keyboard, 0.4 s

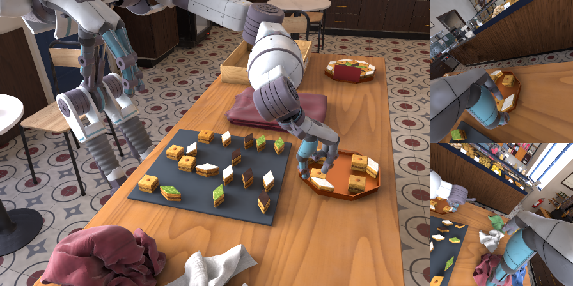R -210 247 630, 0 100 0, 79 0 -61, 119, tips 21 -14 152, 30 130 154, 6 130 155. L 239 581 752, 0 100 0, -93 0 -37, 21, tips 21 -29 153, 23 -87 155, 9 -54 92. Base. Camera 652, -2 54 84, 100 5 0

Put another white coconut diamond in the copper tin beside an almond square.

L> a73 r7 w12 e8
